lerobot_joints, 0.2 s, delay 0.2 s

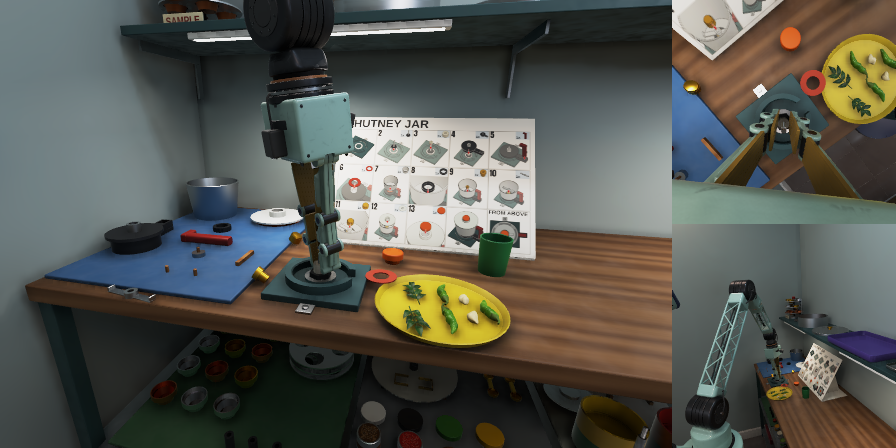R joints 14 35 107 -12 41 108, 725 -219 53, -6 -13 -99, -92 39 0, 21. Torso joints 31. Camera 416 180 266, 55 -78 -30, -81 -58 1
{"j1.pos": 13.8, "j2.pos": 34.8, "j3.pos": 106.7, "j4.pos": -12.2, "j5.pos": 40.6, "j6.pos": 108.4, "grip.pos": 12, "t1.pos": 31.5}

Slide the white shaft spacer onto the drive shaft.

{"j1.pos": 13.8, "j2.pos": 34.7, "j3.pos": 106.8, "j4.pos": -12.2, "j5.pos": 40.6, "j6.pos": 108.3, "grip.pos": 18, "t1.pos": 31.5}
